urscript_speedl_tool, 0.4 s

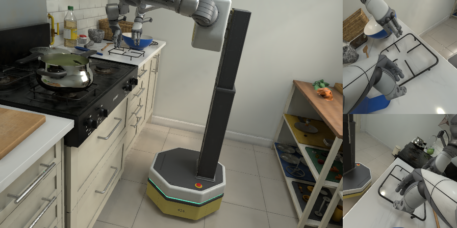R -191 417 2146, 6 100 -1, -16 0 -99, 24, tips 15 30 134, 26 71 136, 7 71 136, -11 43 71. L -311 416 1945, 3 95 -31, -15 -31 -94, 24, tips 15 -31 134, 26 -71 135, 7 -70 135, -11 -43 71. Base. Camera 1408, 6 40 91, 99 -15 0

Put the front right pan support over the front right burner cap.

speedl(in_tool([-0.001, 0.002, 0.009, 0.00, 0.00, 0.00]), a=5) # right
rq_move(200) # right
set_thumb([-0.001, 0.003, 0.000]) # right
set_index([0.000, -0.002, 0.000]) # right
set_middle([0.000, -0.003, 0.000]) # right
set_ring([0.000, 0.000, 0.000]) # right
speedl(in_tool([-0.002, -0.004, 0.006, 0.00, 0.00, 0.00]), a=5) # left
rq_move(197) # left
set_thumb([0.000, 0.000, 0.000]) # left
set_index([0.000, 0.000, 0.000]) # left
set_middle([0.000, 0.000, 0.000]) # left
set_ring([0.000, 0.000, 0.000]) # left
set_base([0.000, 0.000, 0.000])
